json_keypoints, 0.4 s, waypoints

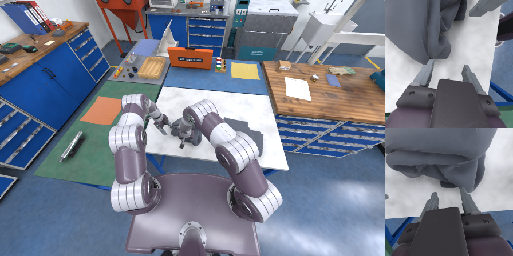R 444 65 891, 20 0 -98, -1 -100 0, 55. L 514 213 895, -9 -31 -95, -97 26 0, 71. Base. Camera 14 6 1693, 55 3 -84, 5 -100 0
{"right": {"points": [420.2, 65.4, 1008.6, 443.9, 102.8, 890.9, 443.5, 27.7, 890.9]}, "left": {"points": [524.5, 250.7, 1009.0, 470.2, 225.1, 895.5, 558.2, 201.5, 895.3]}, "base": [0.0, 0.0, 0.000]}

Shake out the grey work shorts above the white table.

{"right": {"points": [428.5, 67.9, 984.7, 447.2, 105.6, 866.2, 446.9, 30.4, 866.1]}, "left": {"points": [533.8, 230.8, 990.8, 480.0, 209.3, 876.9, 563.3, 180.7, 877.0]}}
